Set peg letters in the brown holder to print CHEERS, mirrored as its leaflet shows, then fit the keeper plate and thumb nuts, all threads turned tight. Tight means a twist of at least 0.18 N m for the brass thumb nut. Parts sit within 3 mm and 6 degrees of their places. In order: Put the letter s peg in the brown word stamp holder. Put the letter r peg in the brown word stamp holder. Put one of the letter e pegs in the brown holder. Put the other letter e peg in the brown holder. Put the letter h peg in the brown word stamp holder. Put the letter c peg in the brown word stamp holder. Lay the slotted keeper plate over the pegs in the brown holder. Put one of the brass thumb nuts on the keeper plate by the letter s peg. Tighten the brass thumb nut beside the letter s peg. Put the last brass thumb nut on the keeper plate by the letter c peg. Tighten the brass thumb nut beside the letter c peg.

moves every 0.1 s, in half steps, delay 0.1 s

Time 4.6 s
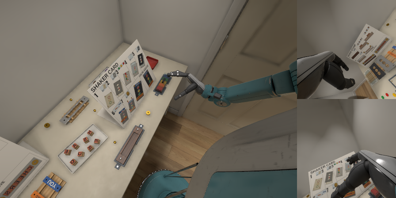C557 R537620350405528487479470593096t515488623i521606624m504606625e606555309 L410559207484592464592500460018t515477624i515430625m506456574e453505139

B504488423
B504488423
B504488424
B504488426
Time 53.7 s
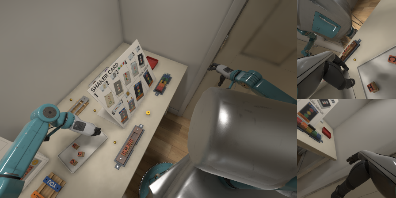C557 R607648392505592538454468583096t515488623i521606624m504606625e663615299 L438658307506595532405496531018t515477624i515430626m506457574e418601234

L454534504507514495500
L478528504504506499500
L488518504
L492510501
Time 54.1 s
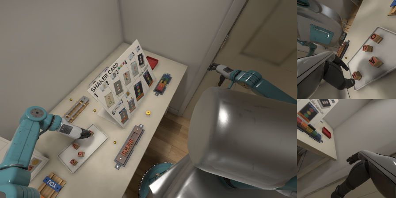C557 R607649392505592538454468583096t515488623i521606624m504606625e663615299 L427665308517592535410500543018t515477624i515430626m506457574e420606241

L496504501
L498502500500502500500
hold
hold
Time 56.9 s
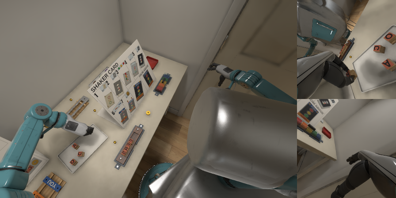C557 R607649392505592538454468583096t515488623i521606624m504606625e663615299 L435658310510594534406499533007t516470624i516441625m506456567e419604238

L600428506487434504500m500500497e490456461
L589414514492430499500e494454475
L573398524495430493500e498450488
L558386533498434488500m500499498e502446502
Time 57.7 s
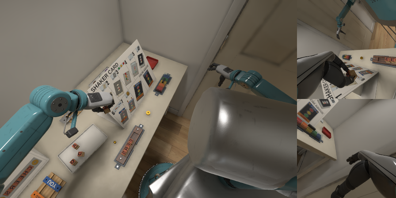C557 R607649392505592538454468583096t515488623i521606624m504606625e663616299 L462617319491597523418506443007t515470624i516441625m506455562e417583232

L534444521496430487500
L532474511494428487500
L531504503490428489500
L532528495489428494500
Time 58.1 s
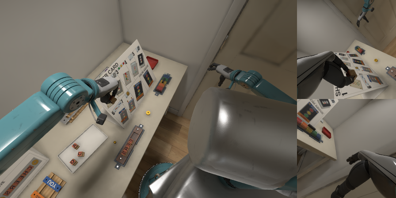C557 R607649392505592538454468583096t515488623i521606624m504606625e663616298 L469607323491599514457508410007t515470624i516441625m506455562e421571235

L533548489488428498500e528460548
L530564483488428500500
L529580479487428504500
L530590475487428506500
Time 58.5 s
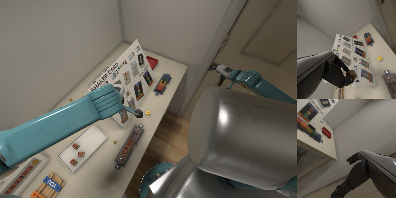C557 R607649392505592538454468583096t515488623i521606624m504606625e663616298 L475618319488599499508500400007t515470624i516441625m506455562e426563245

L530596473487428510500e564500607
L530598471486430514500e575512611
L528598471487430516500e583530610
L530598473487430520500
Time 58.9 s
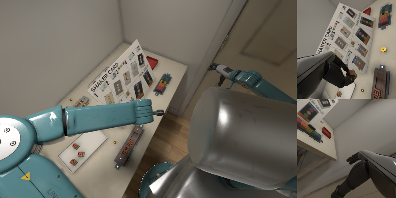C557 R607649392505592538454468583096t515488623i521606624m504606625e663616299 L481639313485597482556493417007t515470624i516441625m506455562e439564267

L528596475489436522500
L525594478491444520500
L517582483494460515500e542588544
L509562490497480509500e513582520
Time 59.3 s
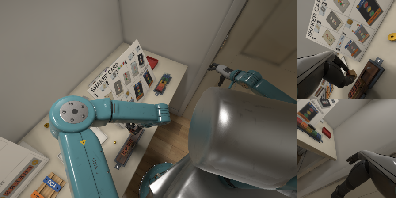C557 R607649392505592538454468583096t515488623i521606624m504606625e663616299 L487659307482593467587499450007t515470624i516441625m506455562e456577286

L502542498e499560506
L500526500e494538499
L500516500e496524499
L500508500
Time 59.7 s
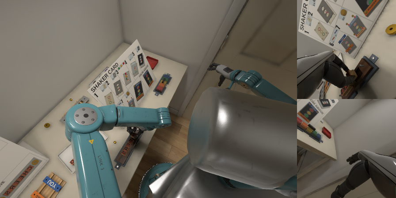C557 R607648392505592538454468583096t515488623i521606624m504606625e663616299 L487667306482592465589501455007t515470624i516441625m506455562e458591288

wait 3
L500500500
hold
hold
L502500498501498504500t502487496e504510501
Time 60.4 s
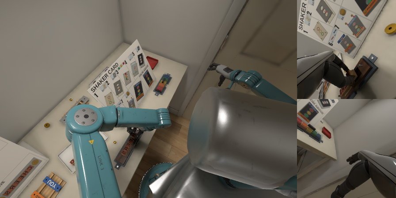C557 R607649392505592538454468583096t515488623i521606624m504606625e663616298 L487667306482592466589501454007t515470624i516441625m506455562e457592288

L503502493506498511500e511526504
L503504491509498517500
L502504489511498518500
L501504492509500515500
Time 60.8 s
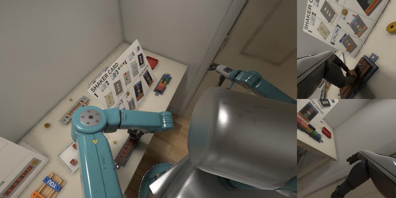C557 R607649392505592538454468583096t515488623i521606624m504606625e663616298 L487668305474592469589510456007t516470624i516441626m506455562e459595289

L501508496503500508500
L502508500
L502504500
L500502500497500494500
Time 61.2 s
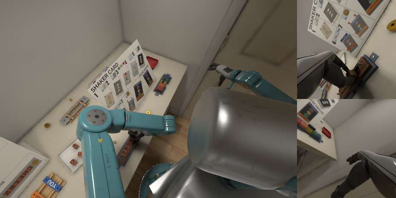C557 R607649392505592538454468583096t515488623i521606624m504606625e663616298 L488669304470591472589516456007t516470624i516441626m506455562e462597290

L496504501491500483500
L492506503488500478500e467484485
L492508501491500481500e476476490
L494508499494500489500e487482494
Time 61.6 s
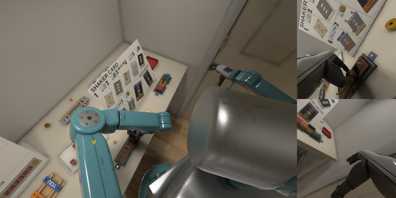C557 R607649392505592538454468583096t515488623i521606624m504606625e663616298 L487670305480592466590503456007t516470624i516440626m506455562e458596289

L498508498e496488499
L498506500e502490502
hold
hold
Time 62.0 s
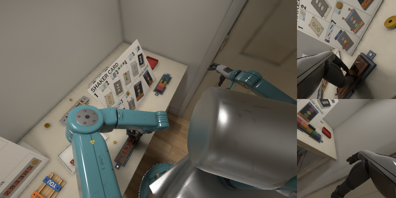C557 R607649392505592538454468583096t515488623i521606624m504606625e663616298 L487672304483592465590499456007t516470624i516441626m506455562e457593288

hold
L500500500t501494498i501506498
Lt500499500i500500501
L500498500t500501500i500499500
Lt500501500i500498500
Lt500502500i500498499
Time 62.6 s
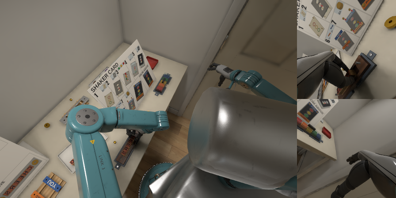C557 R607649392505592538454468583096t515488623i521606624m504606625e663616298 L487671304483592465590500456009t516471624i516439626m506455562e457593288

L500496500t500503500i499497500
L496472499504500499500t500507500i500491500m500501504
L489450496510498500500t500505500i500492500
L465448486530494499500t500502500m500501508
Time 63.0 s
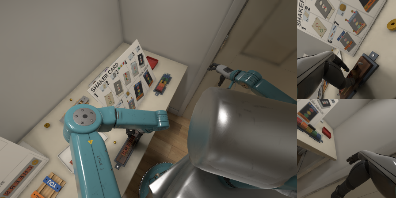C557 R607649392505592538454468583096t515488623i521606624m504606625e663616298 L486668304483593467590500456017t516476624i516433626m506456564e456591288

L441458475550490498500i499499500m500501507
L419472467560486496500t499499500m500500506
L407482465560482496500m500500502e416480423
L394490463548478498500m500500502e416484411
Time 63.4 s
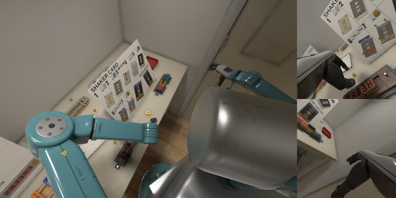C557 R607649392505592538454468583096t515488623i521606624m504606625e663616298 L473660300487599501593513466018t515477624i515430626m506457572e443584278

L387494464528474499500m500499502e423488401
L381498465504470499500e434484397
L379504469483470497500e452478405
L389510476460472492500
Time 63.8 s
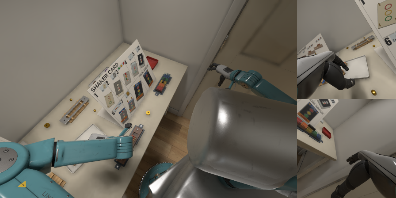C557 R607648392505592538454468583096t515488623i521606624m504606625e663616298 L448659293487598513598515487018t515477624i515430626m506456574e427580258

L400512482447474486500
L419512489444476483500
L436516490451482486500
L461524494466490491500
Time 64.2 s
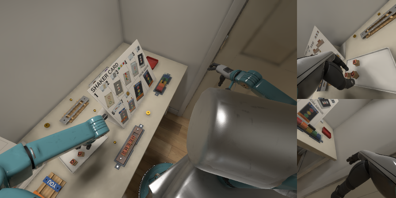C557 R607649392505592538454468583096t515488623i521606624m504606625e663616298 L429661288497597476600503502018t515477624i515430626m506456574e422578247

L479530497481494495500
L490526500491498497500
L494518499496500501500
L498508500498500500500
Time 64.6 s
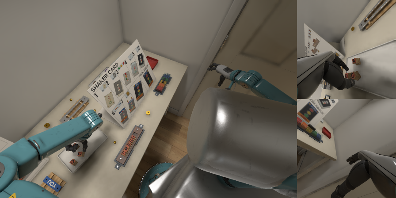C557 R607649392505592538454468583096t515488623i521606624m504606625e663616299 L425667287502593463600500505018t515477624i515430626m506456574e423581251

L500504500
hold
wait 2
L499504492
L500510486
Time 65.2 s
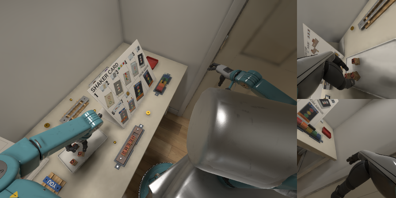C557 R607649392505592538454468583096t515488623i521606624m504606625e663616299 L425668287502593462600500506018t515477624i515430626m506456574e423582252

L500518488
L499522492
L497522496e498520498
L500520498t500497500i500505499e498524498
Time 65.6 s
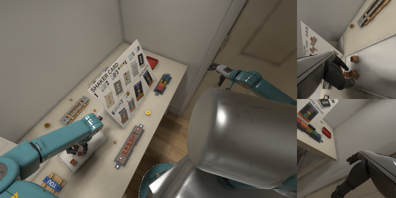C557 R607649392505592538454468583096t515488623i521606624m504606625e663616299 L424671285502593462600500505018t515477624i515430626m506456574e422584251

L500514500t500495500i500507499e497516496
L500510500i500506500
Lt500496500i500504500
Lt500496500i500504500
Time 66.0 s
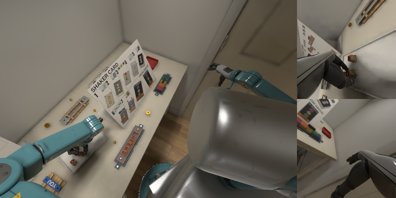C557 R607649392505592538454468583096t515488623i521606624m504606625e663616298 L424674285502593462600500506012t515473624i515435625m506456574e422588250

Lt500496500i501505500
Lt500496500i501505500
Lt500497499i500504499
Lt501493498i501507497m500500497
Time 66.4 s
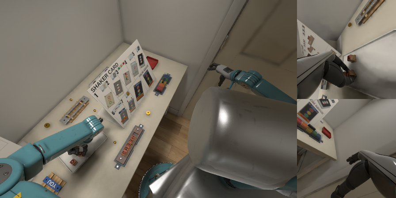C557 R607649392505592538454468583096t515488623i521606624m504606625e663616298 L424674285502593462600500506008t515470625i516439626m506456574e422588250

Lt501489496i502511496
Lm500500497
Lt501488497i502511497m500500497
L500484500m500500497
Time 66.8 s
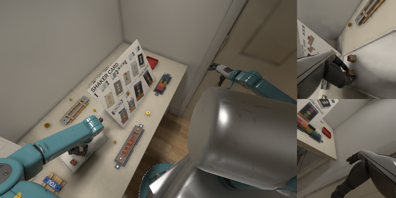C557 R607649392505592538454468583096t515488623i521606624m504606625e663616298 L424674285502593462600500505006t515469624i516440625m507456571e422588250

L500454500m500500497
L504432501504510497500
L512426502509528492500m500500497
L517442503516546489500e487458435
